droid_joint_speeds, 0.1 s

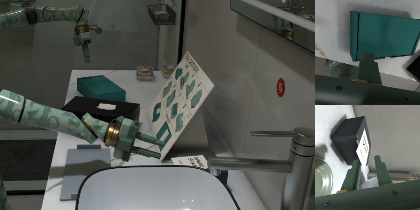R joints 79 86 -84 83 -8 -28 25, 611 -685 106, 87 -44 -22, 23 -2 97, 28. L joints 111 43 -88 95 130 -92 82, 576 153 141, 10 -34 -93, 3 -94 35, 0. Torso joints 198. Base. Camera 213 -1659 658, 34 86 -37, 94 -35 5

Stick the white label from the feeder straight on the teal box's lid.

[0.88, -0.14, -1.10, -0.40, -0.67, 0.19, 0.78, 0.75, 0.02, 0.01, 0.01, 0.02, 0.02, -0.01, 0.01, 1.00, -0.008, 0.000, 0.000, 0.00]
